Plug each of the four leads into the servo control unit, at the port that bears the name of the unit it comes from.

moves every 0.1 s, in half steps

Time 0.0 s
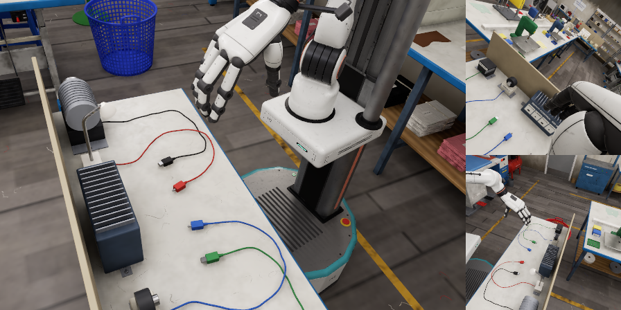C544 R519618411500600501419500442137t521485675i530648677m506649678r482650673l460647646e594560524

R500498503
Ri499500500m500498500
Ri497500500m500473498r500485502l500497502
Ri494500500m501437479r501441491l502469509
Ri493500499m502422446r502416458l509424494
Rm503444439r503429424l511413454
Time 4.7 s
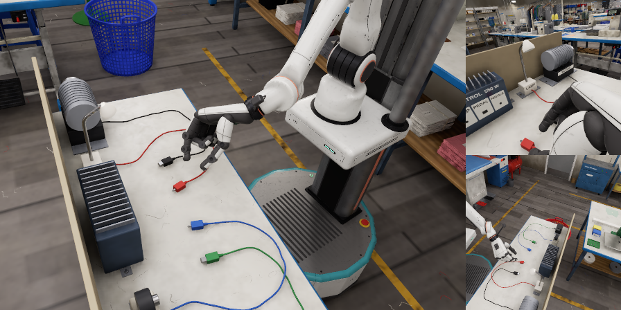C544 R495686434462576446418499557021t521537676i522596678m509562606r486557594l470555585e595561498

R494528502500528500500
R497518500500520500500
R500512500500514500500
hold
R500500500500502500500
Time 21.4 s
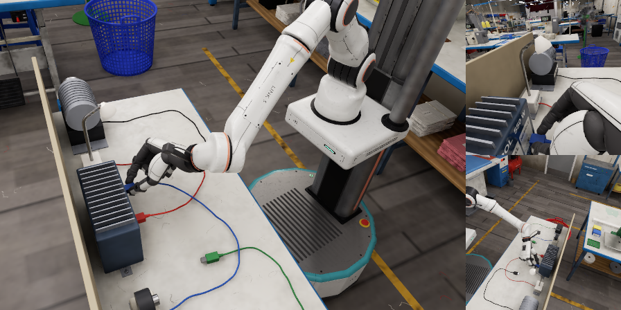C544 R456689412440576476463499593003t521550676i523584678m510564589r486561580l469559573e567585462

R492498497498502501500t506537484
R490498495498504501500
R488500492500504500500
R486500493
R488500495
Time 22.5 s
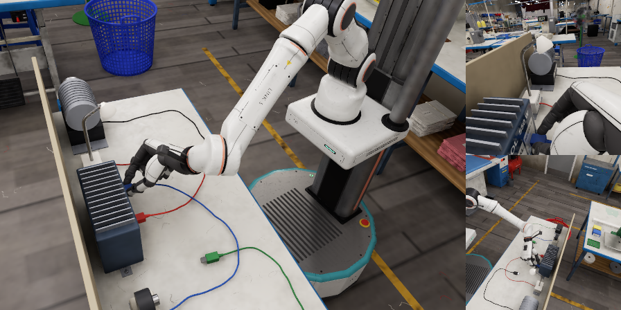C544 R455689411439576478466499594002t520550676i522584678m510564589r486561579l469559573e566588461

Rt504529489i505470488
R493500498t502510497i502489497l500499500
R496500498t501499500i500501500
R497500500t501499500
R501498502t501498500i500501500
R510488502t501498500i500501500
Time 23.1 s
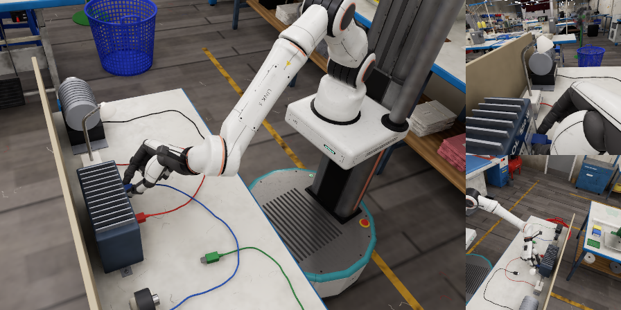C544 R455689411439576478465499594006t520548676i522587679m510564589r486561579l468559572e566588461

R521476497t501494500i500505499m500499503r500499502l501500502
R547466484t501489500i499511499
R572464470t501489500i499512499m499500508r500499507l501497507
R586470459i500506500m499497508r500496507l501498505
R587482455m499500509r500498509l501498508
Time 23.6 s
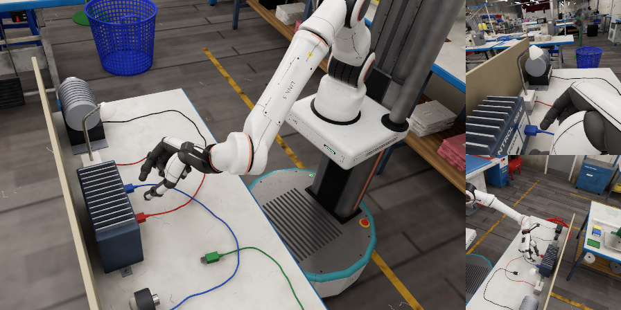C544 R469682405439576477465500594024t521536676i521600678m509562596r486559586l469556578e574582461

R589492453t500499501m500501506r499501505l501499506
R589498453500502500500m500502505r500501505l501499504
R589504450i499499500m500500503r500500503l501500502
R588508452m500500503
R588512452m500500502r500499501
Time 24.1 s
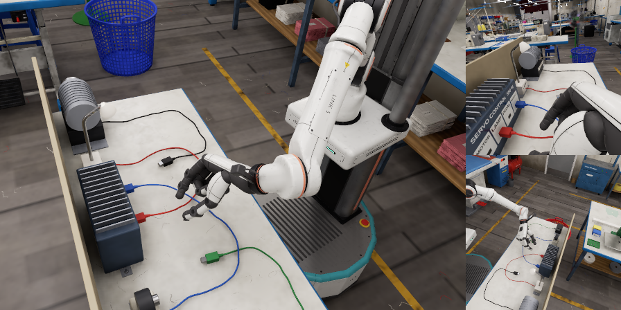C544 R493682391438575478466499594024t521535677i521599678m509562604r486558593l470556584e584582456

R588516452i500499500m500500502
R586522450500500500500
R583528453
R571532460
R558534469
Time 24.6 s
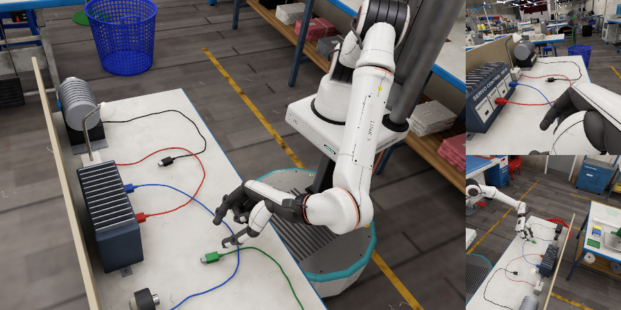C544 R516688378437575479467499594024t521535677i522598678m509562605r486557593l470556584e592588447

R540532479
R525528489
R510514497
R503504500
hold
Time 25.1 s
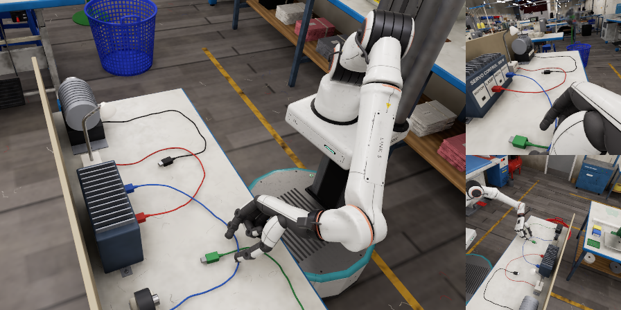C544 R522694375438575478466499594024t521535677i522598678m509562605r486557593l470556584e594592443

hold
R487498498
R474500494
R463506490499500498500
R458514488
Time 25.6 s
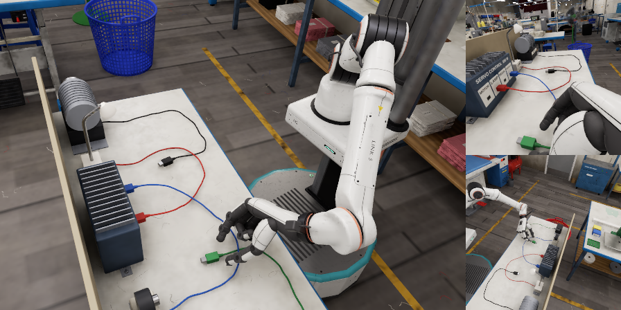C544 R516695372438576478467500594024t521535677i522598678m509562605r486557593l470556584e592594441

R465520490
R479524497
R492518499
R498510501
R500504503
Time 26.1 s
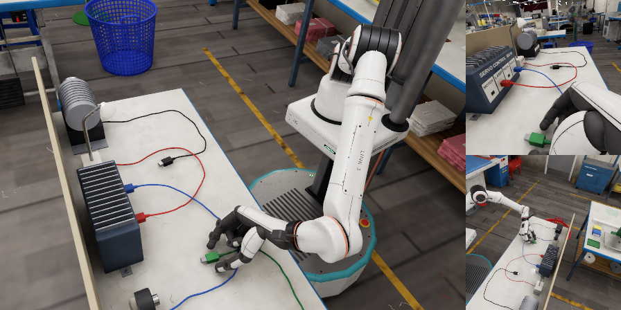C544 R511700371438575478466500594023t522536677i522598678m509562605r486557593l470556584e589599439

hold
R500502503
hold
Rt499503500i500498500
R500500503t499505500i500496500
R500498503
Rt499506500i500495500
Rt499505500i500495500
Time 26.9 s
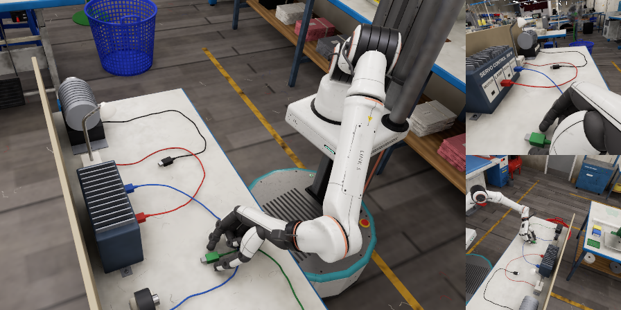C544 R511700371438576478466500594017t522540677i522595678m509562605r486557593l470556584e589599439

Rt499505500
Rt499505500i500495500
Rt499506499i500495500
Rt499506499i500495500
Rt499505500i500495500
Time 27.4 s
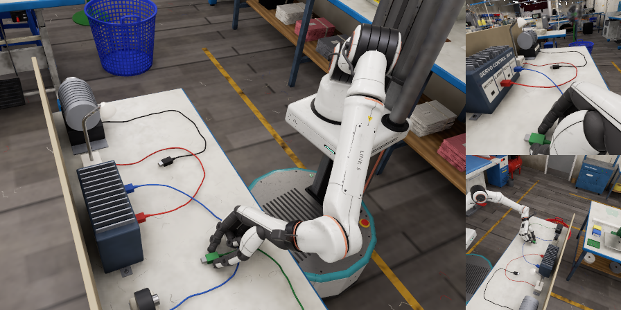C544 R511700371438576478466500594006t522548677i522588678m509562605r486557593l470556584e589599439

Rt499500500i500498500
Rt500508497i501491497m500500498r500500498l500500499
Rt501516494i503483494m500499495r500500496l500500496
Rt501519494i503482494r500500496l501500496
Rt500512497i501490497m500500495r500500496l501501496
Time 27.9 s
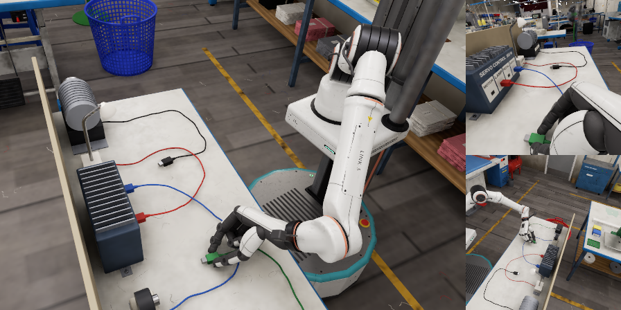C544 R511700371438576478466500594003t522549676i523585678m509561601r486557590l470556581e589599439

R500494503t500509498i501492498m500500495r500500496l501501496
R497478508r500500496
R489460515m500500496r500501496l500501497
R468448533500498500500m500500496r499501496l500501497
R445446552500496500500
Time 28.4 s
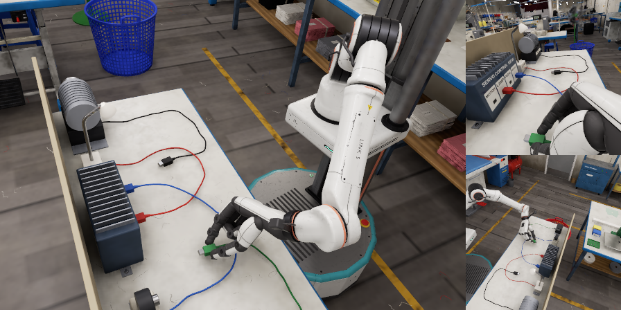C544 R508693374438575478466500594004t522549677i522586678m509562595r486558584l470558576e588594443

R430454565500496500500m500500496r499501496l500501497
R426466568500496500500t501511496i502489496m500501496
R424478568501496502500t501513496i502487496r500502498l500501498
R422486569500496503500t501511496i501489496m500501498r500502499l500501499
R418494567500496503500t501513496i501487496m500501498r500502499
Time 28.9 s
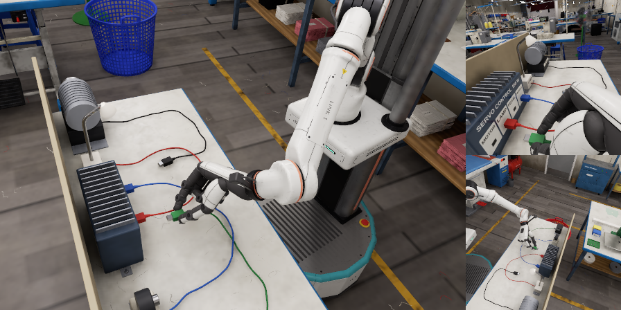C544 R487685392439575475461500592004t522549676i522585678m509563590r486559580l469559573e581583456

R420500563501496502500t501515495i502485495m500501499r500502499
R426508552t502518494i503483494
R437514538498498501500t502520493i503481493
R454516520t502520493i503480493
R472516508501500502500
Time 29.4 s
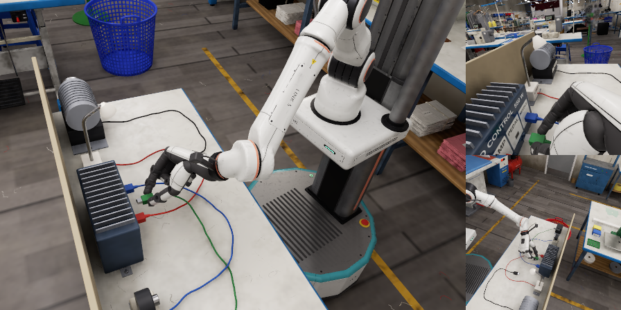C544 R469688403440575472458500591004t522550676i522585678m509564589r486561579l469560572e573583461

R488508502
R497502503t502517494i503483494
Rt501510497i502490497m500500499r499501499
Rt500508498i501492498
R500498500
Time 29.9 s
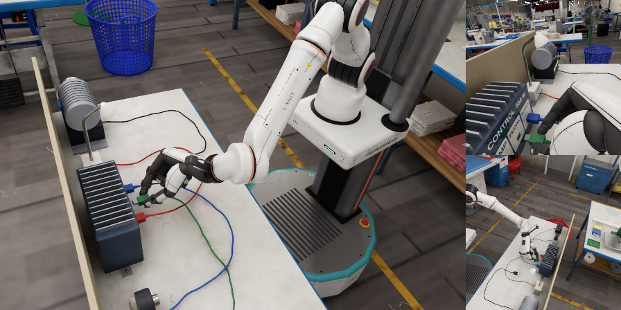C544 R467690404440575473458499591004t522549676i522585678m510564588r485562579l469560572e572584460

R492498497502502499500t501508498
R485498495502502496500m500500501
R485500495
R489498496
R492498497
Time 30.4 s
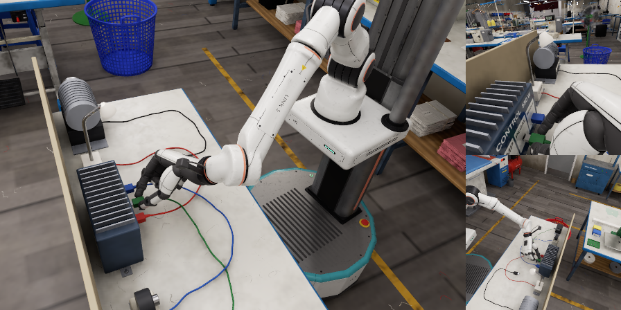C544 R464690402441577475459499591005t522549676i522586678m510564589r485562579l469560572e570587458

R493498498
R496498501
R496498501t501511497i502489497
Rt501513496i502487496
R497498500t502515495i502485495
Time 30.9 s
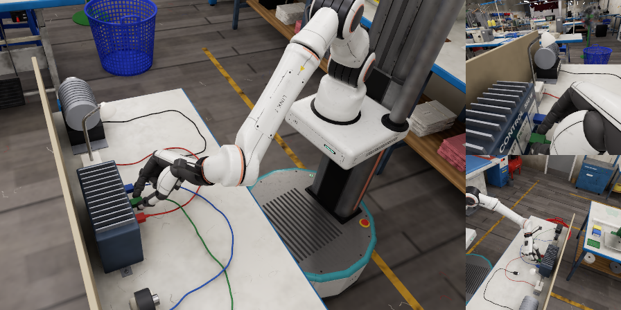C544 R463690402441577475459499591004t521549676i522585678m510564589r485562579l469560572e570587458

Rt503517495i503483494
Rt503519494i503480493
Rt503524492i504475491r500500501
R496498498500502500500t505535485i507465484
R495498497500504500500t505536485i507464484
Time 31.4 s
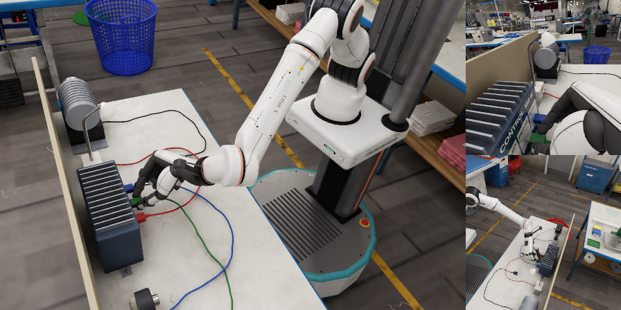C544 R463690401441577475460499592003t521550676i522585678m510564589r485561580l469560572e569588458

R492496494500504500500t506537484i507463483r500500499
R491498492499506498500
R489498493
R489498493500504500500
R486498493500504500500
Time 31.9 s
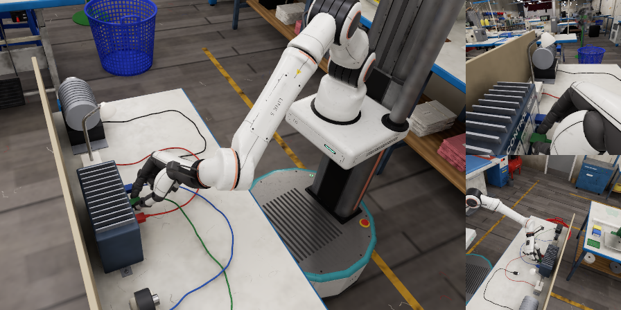C544 R462689400441578478465499593002t520551675i522585678m510564589r486561579l469559572e568591456

R484498490500504500500
R482498489t506536485
R481500490
hold
hold
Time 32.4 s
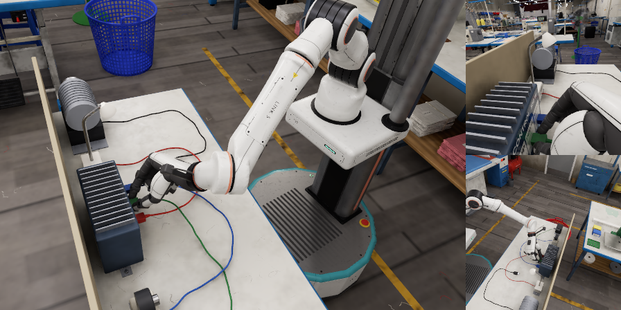C544 R460689400441578480467499594002t519552675i522586678m510564589r486561579l469559572e567593454

R490498495t505527490i505470489
R495498497t502509497i502490497
R496498498t500499500i500501500
R500498500t500499500
R505488506t501498500i500501500
R513476515t501498500i500501500
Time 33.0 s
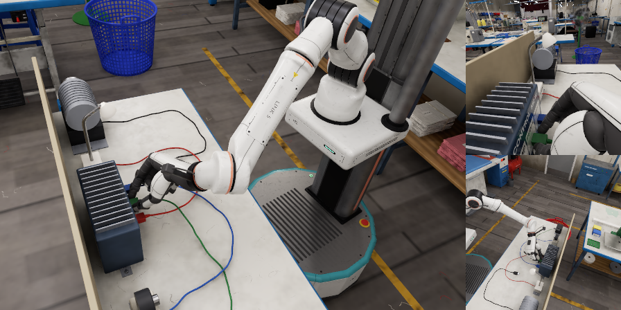C544 R460689400440578480466499594006t518550675i522589678m510564589r486561579l469559572e567592455

R525462542500498500500t501493500i500505499m500499502r500499502l500499502
R534460568500496500500t502487501i500510500m500501505
R539468585498492501500t502488501i499508500m500499506r500497508l501497507
R541482591498488501500m499499511r500498505l501499504
R538494594500486500500m499498511r500496506l501498508
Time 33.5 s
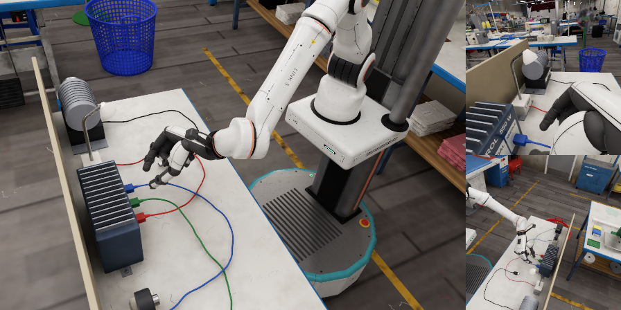C544 R469681417441577475460499592023t520537676i521598678m509563596r486558586l469557578e577575470

R536500595500486500500r500497505l501499506
R535508594500488500500
R538514594500488500500m500500502r500500503
R535520591498488501500r500501502l501500501
R534526589498488501500r500501502
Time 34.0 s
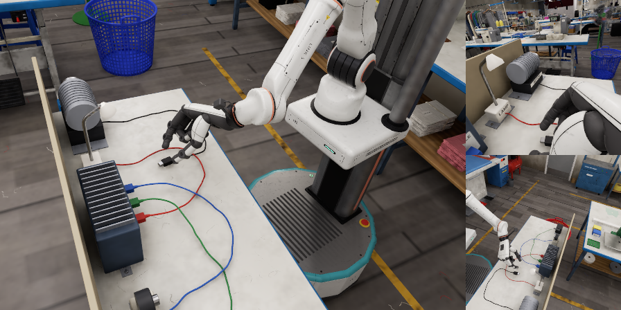C544 R480684442444576466448500585023t521536676i521598678m509561605r486556592l470556584e587564489

R528534576500490500500r500501502
R522536560500492500500
R517534541500494500500
R511526522
R505516512
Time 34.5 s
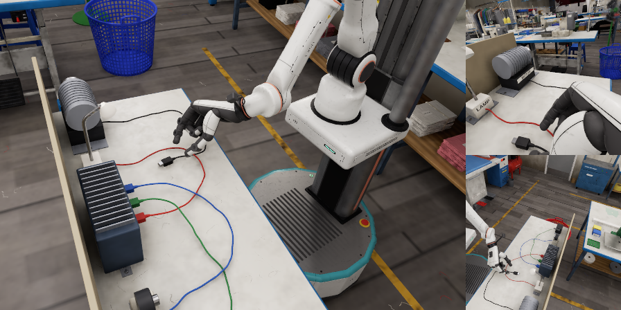C544 R485693456447575461441501581023t521536676i521598678m509561605r486557593l470556584e588563493

hold
hold
hold
hold
R489502493
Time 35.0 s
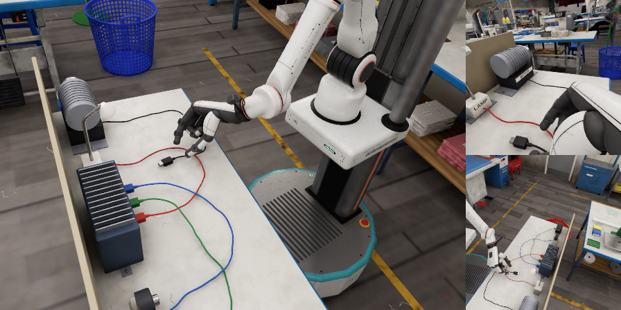C544 R485693456447575461441500581023t521536676i521598678m509561605r486557593l470556584e587563493

R477504485
R469512479501500502500
R466518476
R472522479500500500500
R481524487
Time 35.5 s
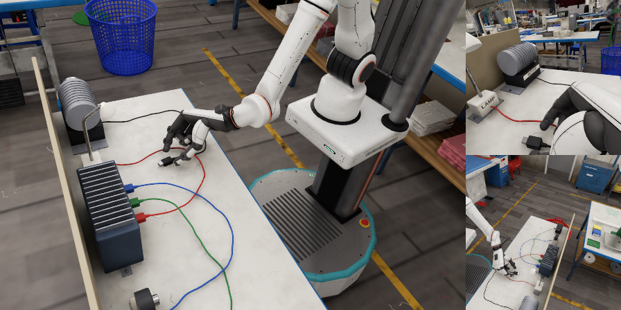C544 R477698451447576462441500581023t521536676i521598678m509561605r486557593l470556584e579567487

R492518497
R497510500
R501504502t500500501
Ri500499500
Rt500499501
R501504502t499499500
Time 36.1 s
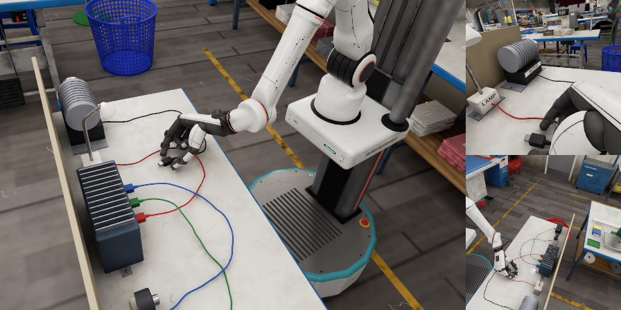C544 R476700450447575461441500581023t522536677i522598678m509561605r486557593l470556584e577569485

Rt499503500i500497500
R501502502t499505500i500495500
R503500500i500495500
Rt499506500i500494500
R501500502t499505500i500494500
Rt499505500i500494500
